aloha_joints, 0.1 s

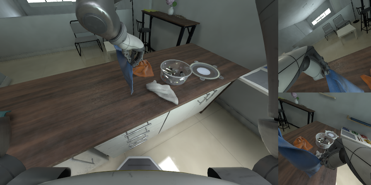R joints 125 31 -91 95 -86 100 -29, 530 39 1148, 25 14 -96, 47 -88 -1, 0, tips 18 47 134, 27 55 136, 5 50 135, -11 51 131. L joints 126 39 -118 58 -83 77 -102, 776 159 1207, 8 7 -99, -75 -66 -10, 0, tips 17 -40 134, 25 -51 135, 6 -52 136, -11 -51 132. Torso joints 682. Base. Head 0 49. Camera 135 1 1378, 66 0 -75, 0 -100 0
[2.194, 0.677, -2.059, 1.008, -1.441, 1.342, -1.779, 0.00, 0.017, -0.040, 0.134, 0.025, -0.051, 0.135, 0.006, -0.052, 0.136, -0.011, -0.051, 0.132, 2.189, 0.540, -1.582, 1.665, -1.494, 1.746, -0.500, 0.00, 0.018, 0.047, 0.134, 0.027, 0.055, 0.136, 0.005, 0.050, 0.135, -0.011, 0.051, 0.131, 0.682, 0.000, 0.000, 0.000, 0.001, 0.849]

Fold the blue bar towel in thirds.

[2.184, 0.682, -2.061, 1.029, -1.449, 1.322, -1.769, 0.00, 0.022, -0.079, 0.113, 0.018, -0.029, 0.123, 0.005, -0.038, 0.128, -0.011, -0.052, 0.132, 2.294, 0.543, -1.670, 1.592, -1.334, 1.754, -0.623, 0.00, 0.023, 0.085, 0.112, 0.018, 0.029, 0.122, 0.005, 0.039, 0.128, -0.011, 0.052, 0.131, 0.683, 0.000, 0.000, 0.000, 0.002, 0.849]
